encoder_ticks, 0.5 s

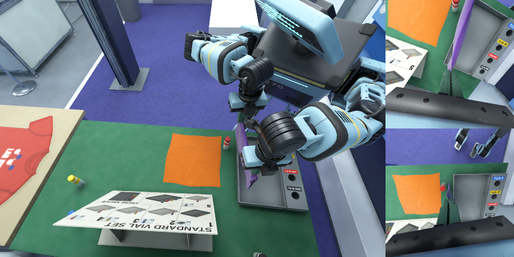R joints 144 20 -85 92 111 -102 32, 479 -56 228, 0 -1 -100, -68 74 0, 2. L joints 141 4 -87 43 -80 106 -97, 633 75 236, 1 0 -100, -67 74 -1, 2. Torso joints 330. Base. Camera 887 58 760, -42 -37 -83, -61 79 -4
3683,2274,1085,3093,3311,889,2417,2,3652,2094,1058,2542,1136,3254,946,2,330,0,0,2048

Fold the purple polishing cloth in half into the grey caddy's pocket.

3683,2274,1085,3093,3311,889,2417,4,3653,2095,1058,2544,1136,3254,948,0,330,-4,5,2050
